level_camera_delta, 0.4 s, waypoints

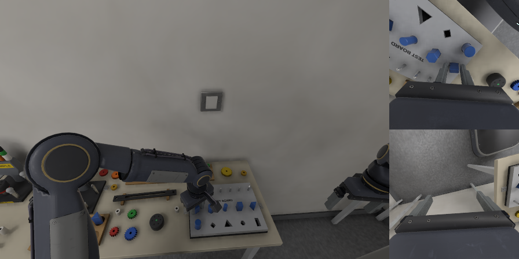R 495 506 257, 0 100 0, -99 0 10, 110. L 8 607 302, -1 100 0, -83 -1 -55, 30. Base. Camera 658, 0 60 80, 100 0 0

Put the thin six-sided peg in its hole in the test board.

R500500500 L466460494500505500500 B500500500
